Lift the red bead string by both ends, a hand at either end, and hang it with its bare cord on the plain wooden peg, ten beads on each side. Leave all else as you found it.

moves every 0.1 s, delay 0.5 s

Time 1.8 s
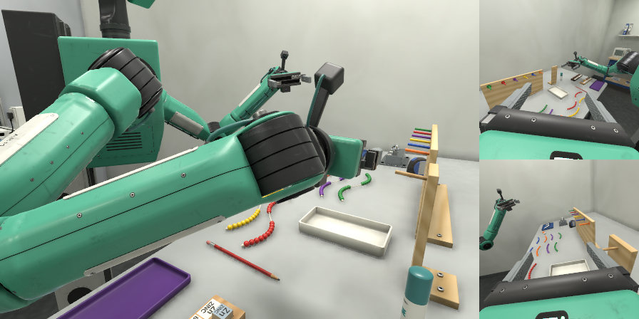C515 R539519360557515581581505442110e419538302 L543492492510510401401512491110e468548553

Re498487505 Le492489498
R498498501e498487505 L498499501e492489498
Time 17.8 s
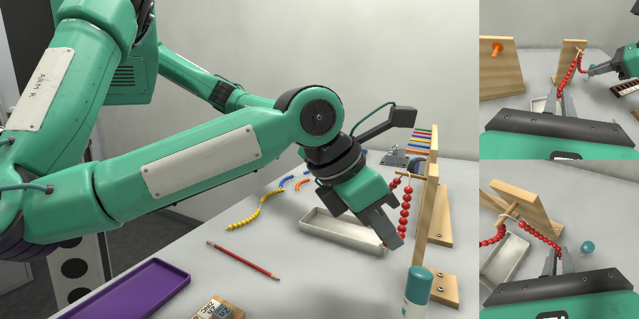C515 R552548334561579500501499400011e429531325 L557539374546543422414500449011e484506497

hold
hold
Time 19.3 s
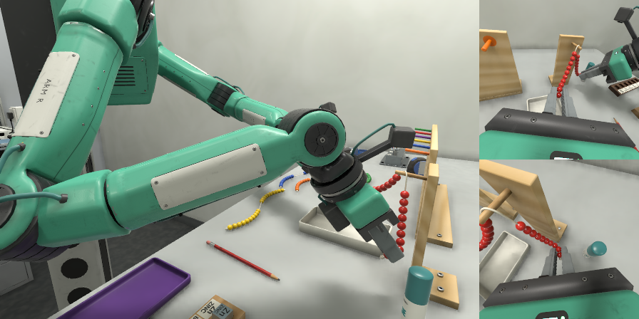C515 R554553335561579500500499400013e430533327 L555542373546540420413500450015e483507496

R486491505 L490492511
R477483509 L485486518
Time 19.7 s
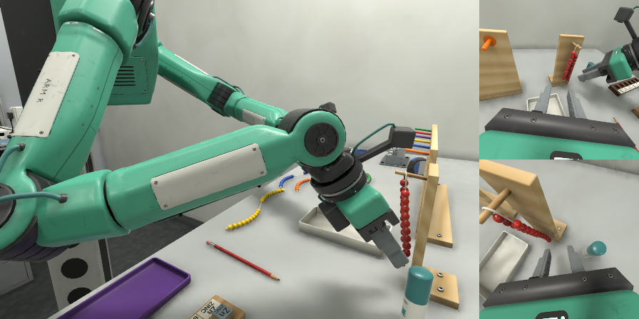C515 R554553335561579500500500400034e430533327 L555542373546540420413500450034e483507496

R471467509500500504500 L486477519512500507500
R475467507501500505500 L490478516515501508500
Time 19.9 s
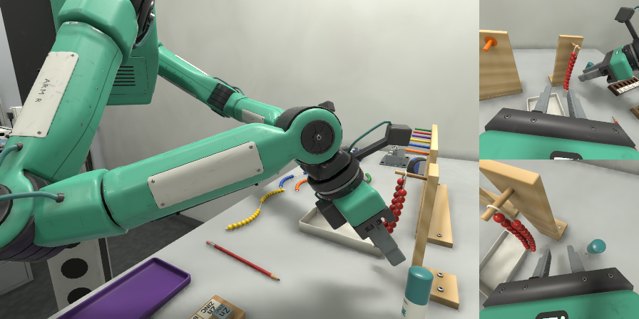C515 R552552336561579500500500400034e429533327 L554541374546540420413500450034e483508497

R477466506501500505500 L491477514515501508500
R479462505500500505500 L493475512514500507500
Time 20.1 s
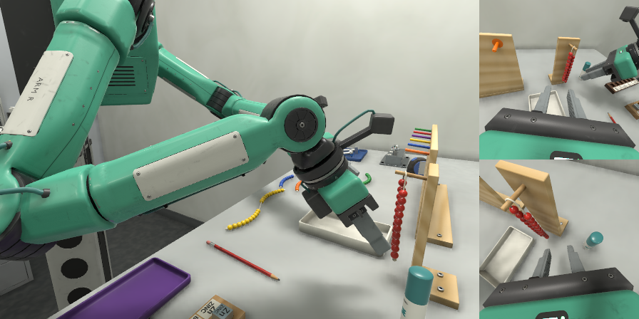C515 R547548338561579500500499400034e425532327 L551538378546540421413500450034e482510503

R480460505500500504500 L494473510511500506500
R485467504 L495478507507500504500
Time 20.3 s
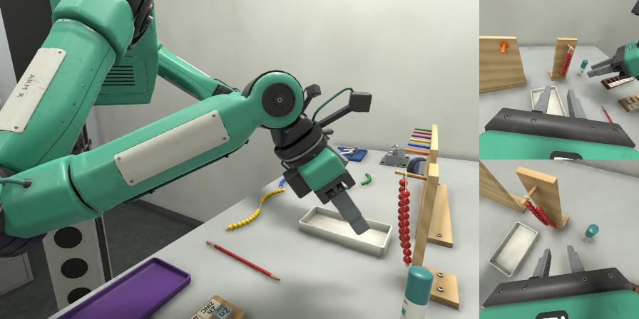C515 R540541340560580500500499400034e421531327 L547533383544547424414500450034e483509509

R490478502500500501500 L497485504503500502500
R495488501 L499492502
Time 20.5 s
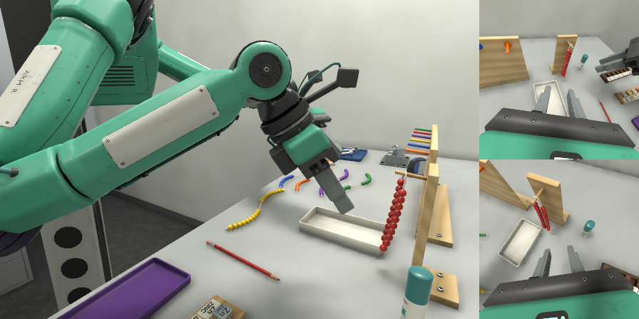C515 R535534341557582500500500400034e420529325 L545528386540558430413500450034e487502511

hold
L499499501
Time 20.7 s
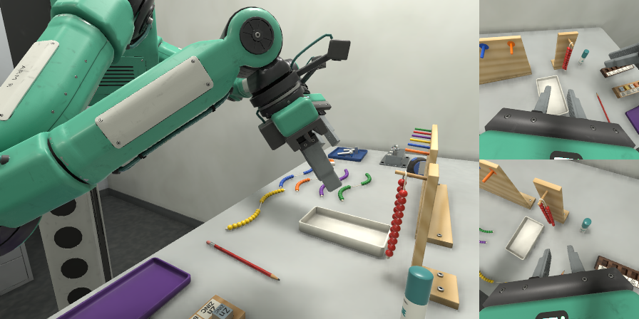C515 R530525342554584500500500400034e422527322 L544522389537567436413500450034e490494512

hold
hold
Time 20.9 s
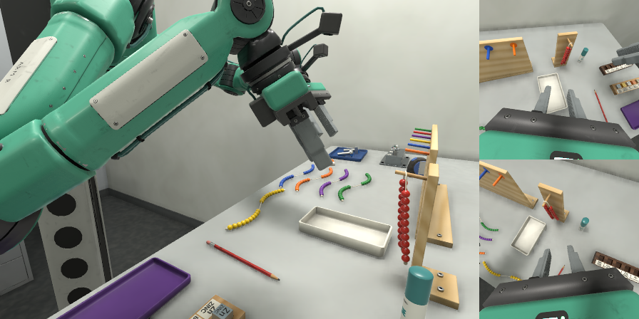C515 R527519343554584500500500400034e424525319 L543518390535570439413500450034e492489511

hold
hold
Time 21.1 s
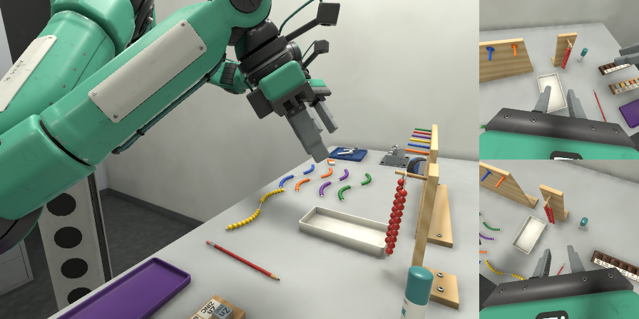C515 R527517343553585500500500400034e425524318 L543517390535571439413500450034e493488511

hold
hold
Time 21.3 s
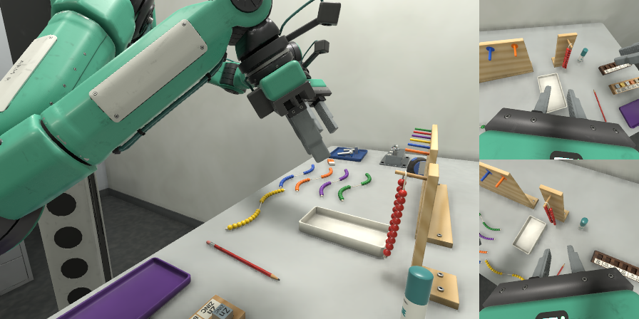C515 R527517343553585500500500400034e425524318 L543517390535571439413500450034e493488511

hold
hold
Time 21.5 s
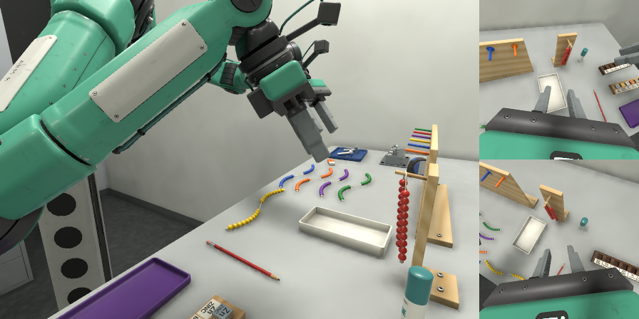C515 R527517343553585500500500400034e425524318 L543517390535571439413500450034e493488511

hold
hold
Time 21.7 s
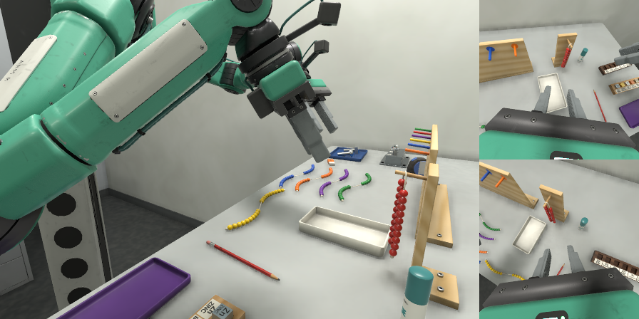C515 R527517343553585500500500400034e425524318 L543517390535571439413500450034e493488512

hold
hold
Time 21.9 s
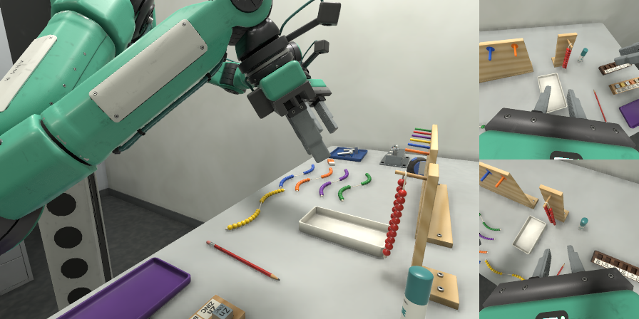C515 R527517343553585500500500400034e425524318 L543517390535571439413500450034e493488512

hold
hold
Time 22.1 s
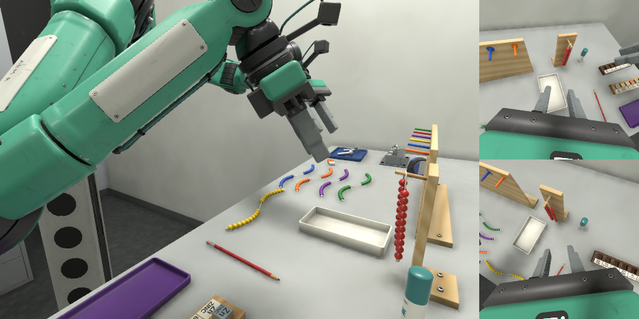C515 R527517343553585500500500400034e425524318 L543517390535571439413500450034e493488512

hold
hold
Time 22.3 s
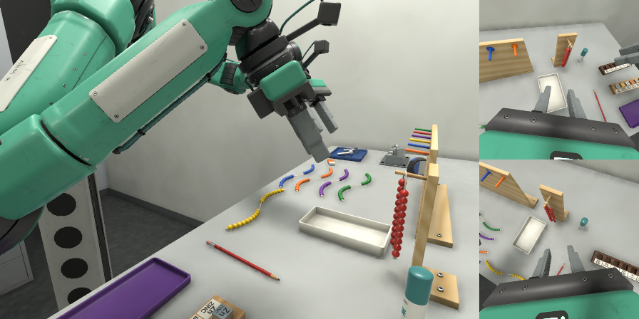C515 R527517343553585500500500400034e425524318 L543517390535571439413500450034e493488512

hold
hold
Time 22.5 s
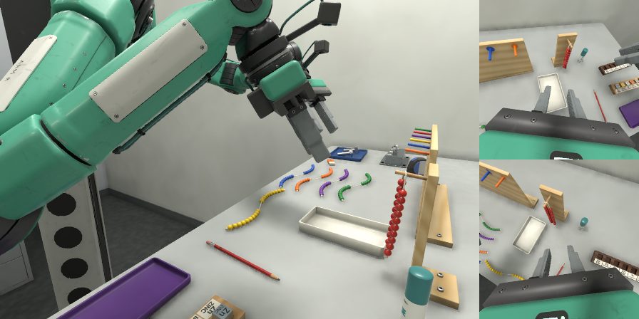C515 R527517343553585500500500400034e425524318 L543517390535571439413500450034e493488512

hold
hold
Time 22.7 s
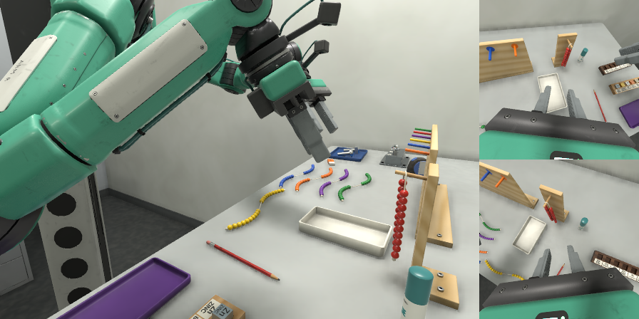C515 R527517343553585500500500400034e425524318 L543517390535571439413500450034e493488512

hold
hold
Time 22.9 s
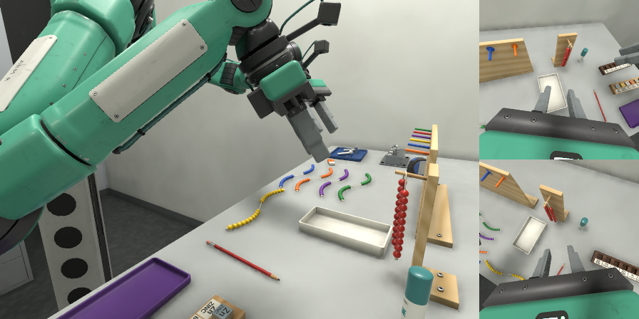C515 R527517343553585500500500400034e425524318 L543517390535571439413500450034e493488512

hold
hold
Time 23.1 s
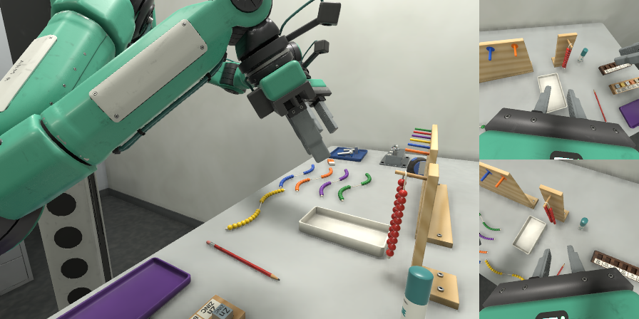C515 R527517343553585500500500400034e425524318 L543517390535571439413500450034e493488512

hold
hold
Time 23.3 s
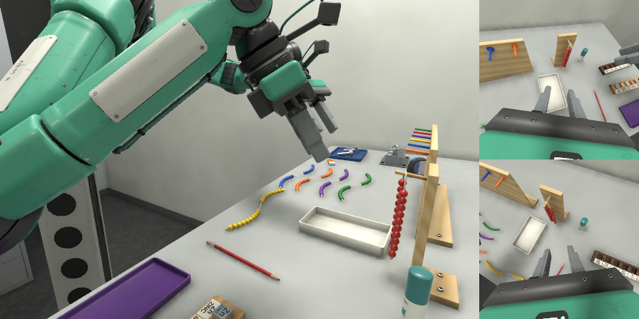C515 R527517343553585500500500400034e425524318 L543517390535571439413500450034e493488512

hold
hold
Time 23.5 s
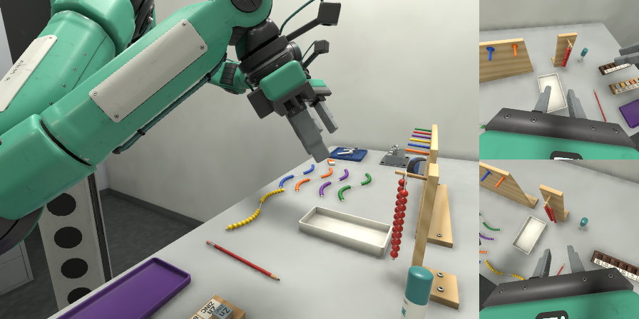C515 R527517343553585500500500400034e425524318 L543517390535571439413500450034e493488512

hold
hold
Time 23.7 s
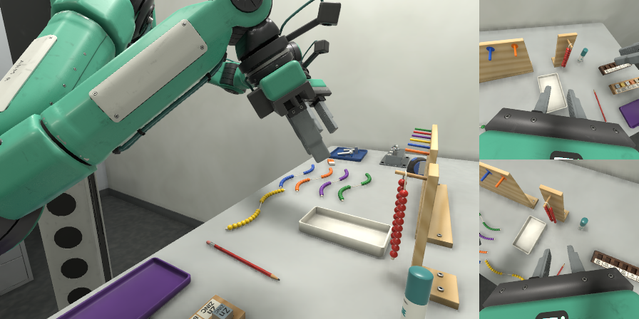C515 R527517343553585500500500400034e425524318 L543517390535571439413500450034e493488512

hold
hold
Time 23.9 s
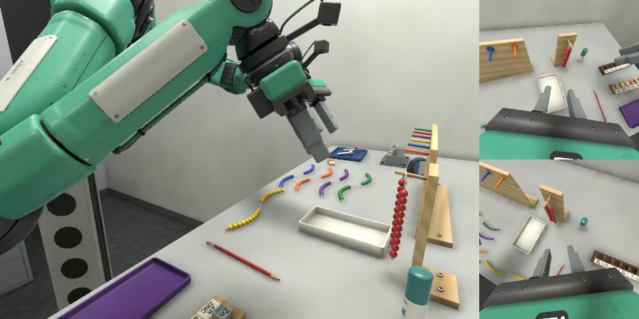C515 R527517343553585500500500400034e425524318 L543517390535571439413500450034e493488512

hold
hold
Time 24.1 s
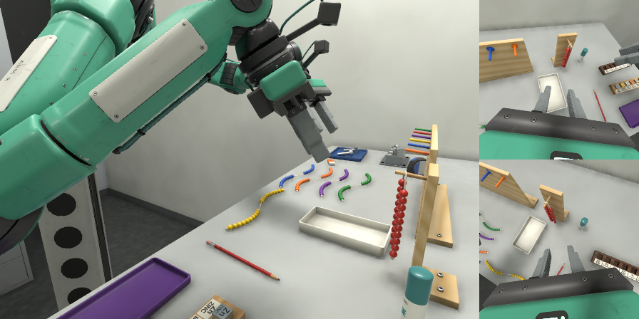C515 R527517343553585500500500400034e425524318 L543517390535571439413500450034e493488512

done
